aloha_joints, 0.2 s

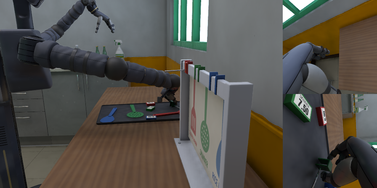R joints 75 34 -93 46 -30 48 47, 729 -213 34, 62 20 -76, -17 98 12, 16, tips 15 25 125, 15 69 126, 6 43 74, -10 40 66, -21 39 60. L joints 120 57 -77 94 87 -97 37, 527 308 438, 0 0 -100, -100 0 0, 96, tips 15 12 123, 21 -106 124, 4 -106 125, -13 -107 122, -28 -104 102. Torso joints 643. Base. Camera 59 -1209 377, 42 87 -24, 90 -44 -3
[2.100, 0.988, -1.352, 1.636, 1.515, -1.697, 0.638, 1.00, 0.015, 0.012, 0.123, 0.021, -0.106, 0.124, 0.004, -0.106, 0.125, -0.013, -0.107, 0.122, -0.028, -0.104, 0.102, 1.309, 0.599, -1.621, 0.795, -0.517, 0.843, 0.825, 0.17, 0.015, 0.025, 0.125, 0.015, 0.069, 0.126, 0.006, 0.043, 0.074, -0.010, 0.040, 0.066, -0.021, 0.039, 0.060, 0.643, 0.000, 0.000, 0.000]

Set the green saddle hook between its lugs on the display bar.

[2.100, 0.988, -1.352, 1.636, 1.515, -1.697, 0.638, 1.00, 0.015, 0.012, 0.123, 0.021, -0.106, 0.124, 0.004, -0.106, 0.125, -0.013, -0.107, 0.122, -0.028, -0.104, 0.102, 1.309, 0.599, -1.621, 0.795, -0.517, 0.843, 0.825, 0.10, 0.014, 0.030, 0.125, 0.015, 0.063, 0.126, 0.006, 0.044, 0.074, -0.010, 0.040, 0.066, -0.021, 0.039, 0.060, 0.643, 0.000, 0.000, 0.000]
